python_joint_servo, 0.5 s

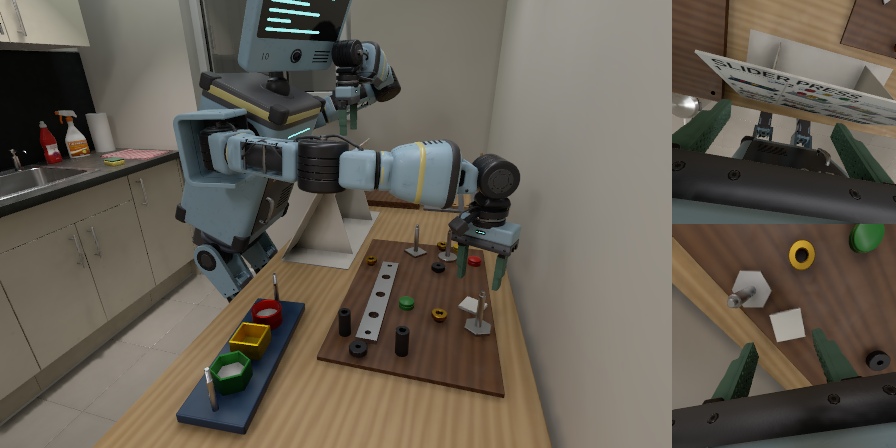R joints 115 29 -97 43 -85 87 -50, 667 -342 88, 0 -1 -100, -90 43 -1, 60. L joints 133 24 -67 123 123 -105 106, 289 77 312, 0 0 -100, 0 -100 0, 110. Torso joints 434. Base. Camera 583 -1018 478, -28 88 -39, 96 29 -3
right.servo_j([2.009, 0.501, -1.699, 0.753, -1.483, 1.511, -0.875])
right.gripper.move(0.060)
left.servo_j([2.329, 0.425, -1.164, 2.139, 2.148, -1.830, 1.857])
left.gripper.move(0.110)
torso.move(0.434)
base.move(0.000, 0.000, 0.000)

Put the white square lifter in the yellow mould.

right.servo_j([1.973, 0.489, -1.701, 0.734, -1.494, 1.469, -0.881])
